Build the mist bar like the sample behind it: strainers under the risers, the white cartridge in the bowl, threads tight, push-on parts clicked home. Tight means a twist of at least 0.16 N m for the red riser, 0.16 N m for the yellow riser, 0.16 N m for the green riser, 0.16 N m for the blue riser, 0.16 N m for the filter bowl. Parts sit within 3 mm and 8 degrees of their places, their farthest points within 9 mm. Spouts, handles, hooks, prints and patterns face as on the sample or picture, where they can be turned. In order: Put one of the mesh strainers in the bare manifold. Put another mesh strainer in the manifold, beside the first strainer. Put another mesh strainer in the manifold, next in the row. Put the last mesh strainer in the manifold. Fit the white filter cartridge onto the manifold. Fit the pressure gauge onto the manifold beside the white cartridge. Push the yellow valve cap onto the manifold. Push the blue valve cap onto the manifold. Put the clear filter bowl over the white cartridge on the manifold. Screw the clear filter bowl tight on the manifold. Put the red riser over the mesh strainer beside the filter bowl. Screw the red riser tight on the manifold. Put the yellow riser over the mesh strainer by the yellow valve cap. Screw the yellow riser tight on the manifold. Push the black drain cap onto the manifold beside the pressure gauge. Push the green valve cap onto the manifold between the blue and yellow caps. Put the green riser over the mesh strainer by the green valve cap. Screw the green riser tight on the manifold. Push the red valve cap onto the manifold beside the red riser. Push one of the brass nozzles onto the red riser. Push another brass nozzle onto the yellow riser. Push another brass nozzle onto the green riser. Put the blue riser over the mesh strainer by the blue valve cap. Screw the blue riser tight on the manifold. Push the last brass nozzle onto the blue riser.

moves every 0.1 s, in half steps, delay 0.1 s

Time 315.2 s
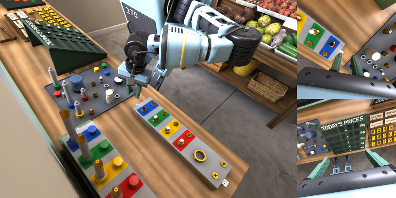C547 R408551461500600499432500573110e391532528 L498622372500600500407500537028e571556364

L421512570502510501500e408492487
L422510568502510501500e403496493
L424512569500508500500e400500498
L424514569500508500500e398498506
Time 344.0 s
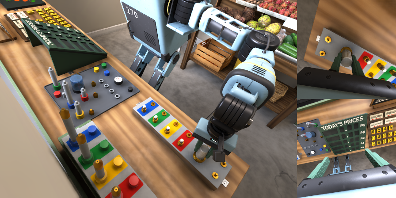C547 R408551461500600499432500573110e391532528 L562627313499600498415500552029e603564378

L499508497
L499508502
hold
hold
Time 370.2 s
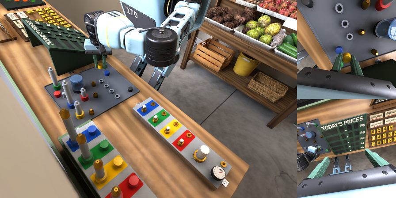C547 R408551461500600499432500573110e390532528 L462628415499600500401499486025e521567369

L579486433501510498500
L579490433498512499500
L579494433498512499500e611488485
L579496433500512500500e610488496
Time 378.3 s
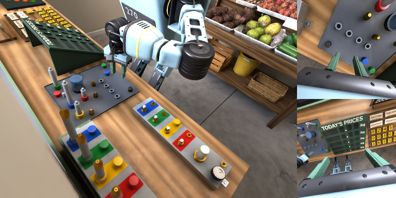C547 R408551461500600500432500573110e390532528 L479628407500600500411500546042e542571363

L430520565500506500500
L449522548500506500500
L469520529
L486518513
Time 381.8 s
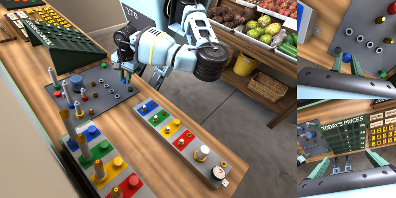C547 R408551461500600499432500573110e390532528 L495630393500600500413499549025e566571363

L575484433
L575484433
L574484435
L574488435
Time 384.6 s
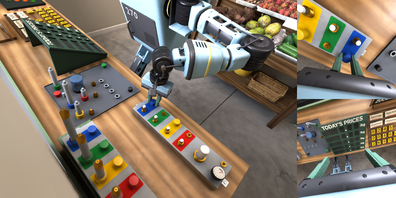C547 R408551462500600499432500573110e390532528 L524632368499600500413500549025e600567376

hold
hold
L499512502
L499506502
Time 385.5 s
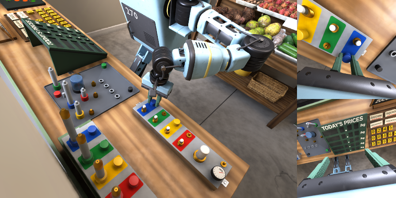C547 R408551461500600499432500573110e390532528 L524633368500600500413500549025e600567376

hold
L500500500
hold
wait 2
L499500502500500500511
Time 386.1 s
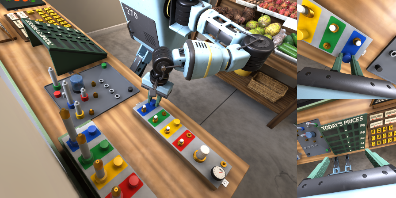C547 R408551461500600499432500573110e390532528 L524633368500600500413500549025e600567376

hold
L500500500
hold
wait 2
L500486500
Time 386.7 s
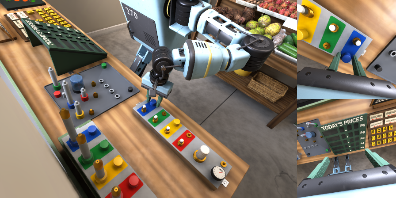C547 R408551461500600499432500573110e390532528 L524632368500600500413500549036e600567376

L497470501
L479456505500494500500
L459450510500488500530
L431456516500482500500
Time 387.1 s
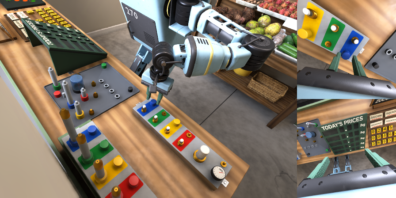C547 R408551461499600499432500573110e390532528 L521625369499600500412500547036e596566374

L413468521500476500500
L402480524500474500500
L400486525500474500500e393502463
L400492525500472500500
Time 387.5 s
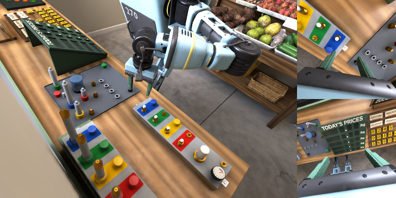C547 R408551461500600499432500573110e390532528 L505619373500600500406500533066e582568367

L400494523500472500500
L400498523499472502500
L400500525499472502500
L401500526500474500500
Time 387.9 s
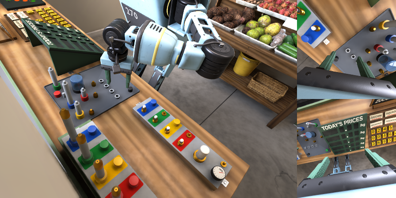C547 R408551461499600499432500573110e390532528 L481618378500600500401500510066e553569362

L400500523500474500500e399498509
L400500523499472502500e402494515
L400502523499472502500
L402504524499474502500
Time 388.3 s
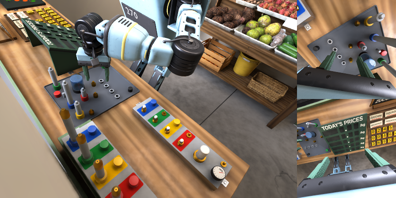C547 R408551461499600499432500573110e391532528 L462618383500600500400500492066e536569364

L408504522499476502500
L430508518501480503500
L454510510502486501500
L479512502
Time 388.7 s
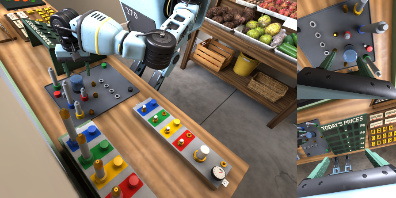C547 R408551461500600499432500573110e390532528 L442619388500600501404500473066e516570371

L493510501
L500508500
L502506501
hold
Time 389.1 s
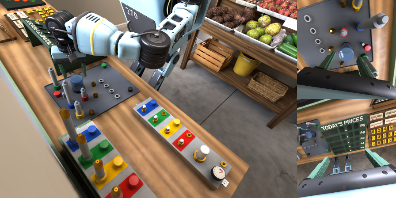C547 R408551461500600499432500573110e390532528 L440621388500600501404500472066e515571371

hold
hold
L500514500
L501530498
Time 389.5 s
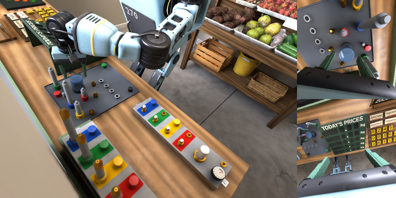C547 R408551461500600499432500573110e390532528 L440621388500600501404500472066e516571371

L501538498e502512501
L500536500e502510501
L500526500
L500516500
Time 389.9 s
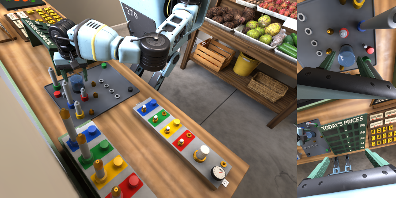C547 R408551461500600499432500573110e390532528 L440629388500600501404500472066e516574371

hold
L500502500
L500500500500500500481
hold
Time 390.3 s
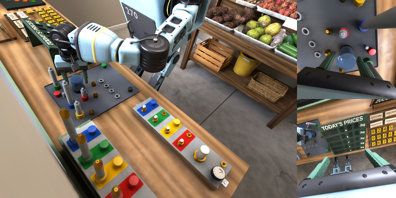C547 R408551461500600499432500573110e390532528 L440630388500600501404500472066e516575371

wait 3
L500500500500500500496
hold
hold
L500486500
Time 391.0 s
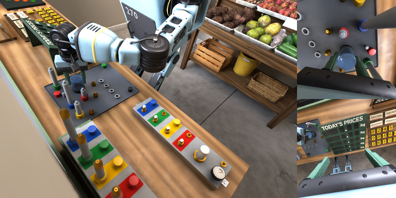C547 R408551461500600499432500573110e390532528 L440631388500600501404500472049e516575371

L503468499
L506440496499498502500
L516420490500494500500
L536414478500486500500
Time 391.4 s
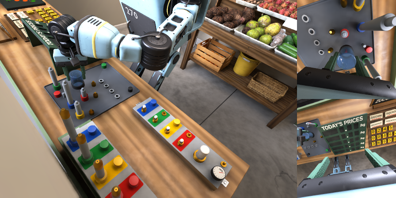C547 R408551461500600499432500573110e390532528 L442619387499600501404499470049e517570370

L557428464500478500500e558462474
L577454452500470500500e574474470
L589476445501466498500e589488471
L593490442501464498500e595498477
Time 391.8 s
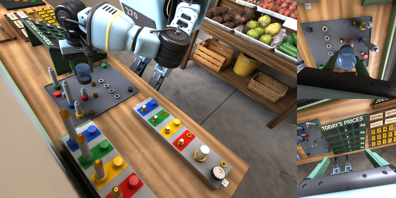C547 R408552461500600500432500573110e390533527 L457608378499600501413499452049e533565364

L593490442500464500500e599498483
L593494442500464500500e598498489
L593494442501464498500
L593494442501464498500
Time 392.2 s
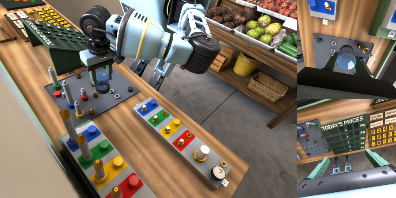C547 R408551461500600499432500573110e390532528 L477606365499600501429499430049e554564362

L593494442500464500500
L593492442500464500500
L593494442501464498500
L593494442501464498500
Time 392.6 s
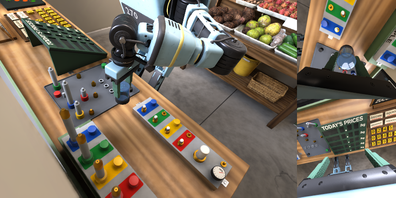C547 R408551461500600499432500573110e390532528 L497605353499600501450500413049e573564364

L593494442498464499500
L593494442498464499500
L593494442500464500500
L593494442500464500500
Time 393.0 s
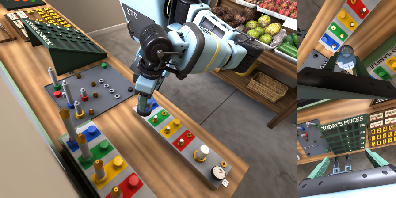C547 R408551461500600499432500573110e390532528 L517604340498600500475500403049e588564369

L593494442500464500500
L593496442500464500500
L593496442498464499500
L593498442498464499500
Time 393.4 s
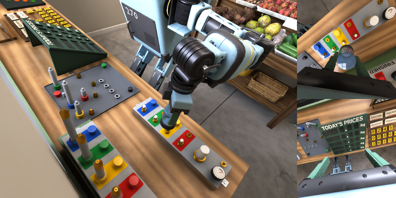C547 R408551461500600499432500573110e390532528 L537603328498600500502500400049e598564374

L593500442500464500500
L591502441500466500500
L586506445498466499500
L567512458498474499500
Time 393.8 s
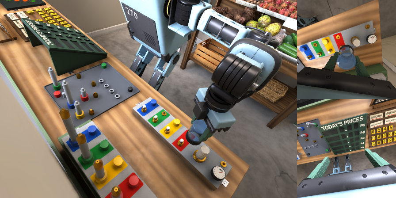C547 R408551461500600499432500573110e390532528 L555603317498600500525501403049e601563377

L543514473499484497500
L518514487501492498500
L504512497500498500500
L500508500
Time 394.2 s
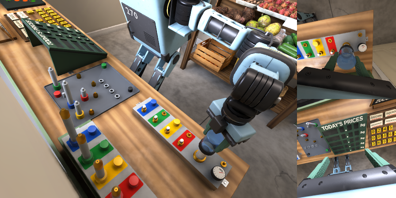C547 R408551461500600499432500573110e390532528 L562606312498600500535500406049e602563377

L500504500
hold
L499502502
hold
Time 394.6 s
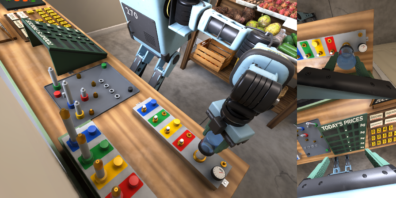C547 R408551461500600499432500573110e390532528 L563607312498600500535500406049e603563378

L500500500
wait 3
L500502500
L500504500
L500508500
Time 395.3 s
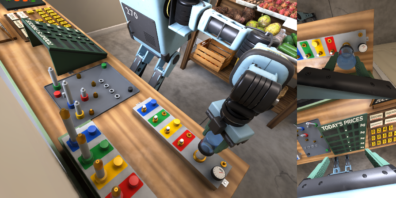C547 R408551461500600499432500573110e390532528 L563608312498600500535500406049e603564378

L500508500
L500510500
L500512500
L499520502
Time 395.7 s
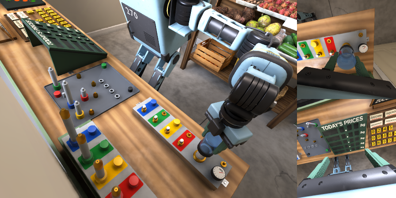C547 R408551461500600499432500573110e390532528 L563610312498600500535500406049e603564378

L500526500
L500530500
L500530500
L500530500
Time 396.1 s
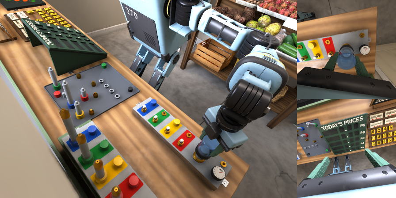C547 R408551461500600499432500573110e390532528 L562614312498600500535500406049e603564378

L500528500
L500522500
L500516500
L500512500
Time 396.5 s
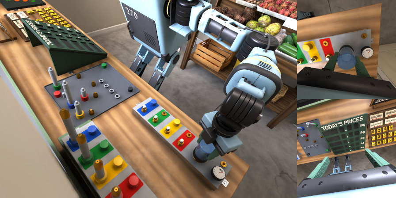C547 R408551461500600499432500573110e390532528 L562621312498600500535500406049e603565378

L500512500
L500508500
hold
L500502500
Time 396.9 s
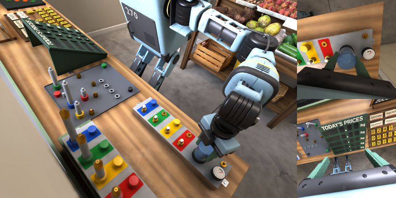C547 R408551461500600499432500573110e390532528 L562623312498600500535500406049e603565378

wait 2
L500502500500528500500
L500502500500560500500
L500502500500584500500
L500502500498598499500
